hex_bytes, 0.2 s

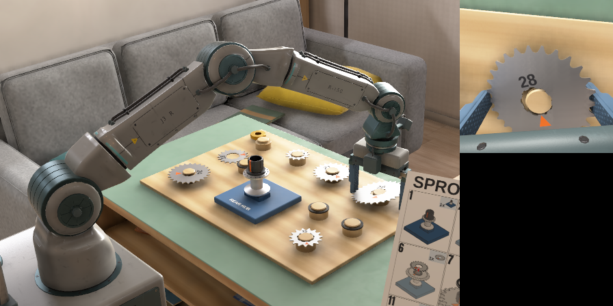R 274 825 1421, -2 100 3, 77 3 -64, 110. Base. Camera 850, -3 44 90, 100 6 0

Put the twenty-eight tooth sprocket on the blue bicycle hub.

800800800800800800174800800800
